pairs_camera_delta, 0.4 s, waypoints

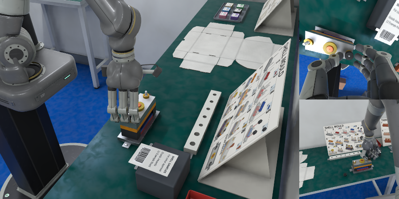R -64 36 859, 3 84 55, -14 55 -83, 33, tips 0 -29 175, 30 26 178, 0 27 178, -30 27 178. Camera 670, -5 -79 -61

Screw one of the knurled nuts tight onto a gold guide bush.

position x=+0 y=+0 z=+0 rotation rx=-2.1 ry=-35.5 rz=-27.8 grip=-1 thumb thumb_x=+0 thumb_y=+0 thumb_z=+0 index index_x=+0 index_y=+0 index_z=+0 middle middle_x=+0 middle_y=+0 middle_z=+0 ring ring_x=+0 ring_y=+0 ring_z=+0
